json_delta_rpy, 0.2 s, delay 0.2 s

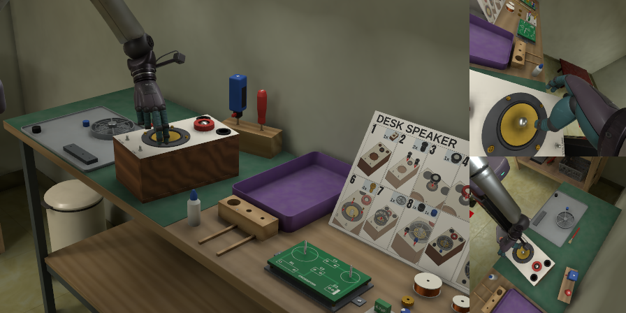R 466 -249 166, 2 -4 -100, -44 -90 3, 77, tips 16 3 124, 24 94 125, 6 95 125, -10 41 66, -22 39 59. Base. Camera -424 -1495 821, 62 66 -43, 73 -68 1

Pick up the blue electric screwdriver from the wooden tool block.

{"arm": {"position": {"x": 27.4, "y": 6.5, "z": 5.5}, "rotation": {"roll": -1.3, "pitch": -7.1, "yaw": 3.0}, "grip": 0.71, "thumb": {"thumb_x": -0.5, "thumb_y": 1.4, "thumb_z": -0.1}, "middle": {"middle_x": 0.0, "middle_y": 1.4, "middle_z": 0.0}}}
